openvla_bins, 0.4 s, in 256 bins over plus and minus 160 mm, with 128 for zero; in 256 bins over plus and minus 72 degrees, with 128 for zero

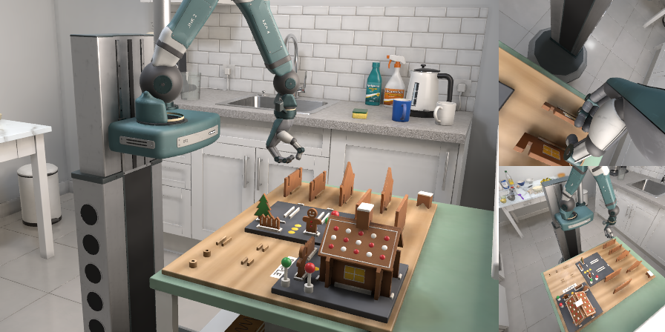R 118 -5 1471, 47 88 -11, -66 44 61, 9, tips 15 11 113, 19 34 105, 5 36 103. Base. Camera 489, 2 -96 -28

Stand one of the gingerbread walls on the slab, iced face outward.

127 157 136 128 128 128 25 128 128 128 128 128 128 128 128 128 128 128 128
